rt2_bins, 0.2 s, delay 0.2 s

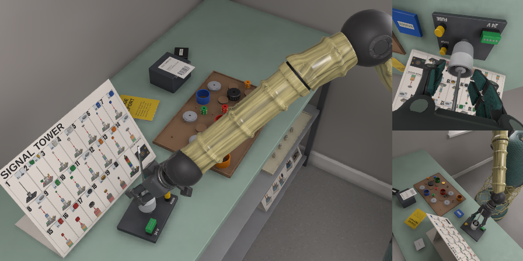R 813 249 126, 61 2 -80, -1 100 1, 61. Base. Camera 307 757 1122, 37 -57 -74, -84 -54 0

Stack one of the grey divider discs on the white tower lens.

0 108 128 138 128 128 128 116 128 128 128
